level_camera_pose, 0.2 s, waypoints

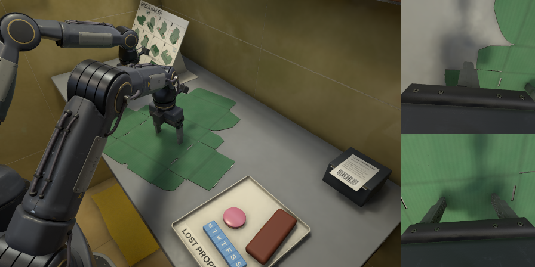R -117 608 714, 0 100 1, 80 0 -60, 90. L -259 566 914, 0 100 0, 80 0 -60, 0. Base. Camera 623, -1 65 76, 100 1 0
R471652429500600501580500440090 L435642478500600500580500440000 B500500500

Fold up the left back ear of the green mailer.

R471656428500600500580500440090 L435646479500600500580500440000
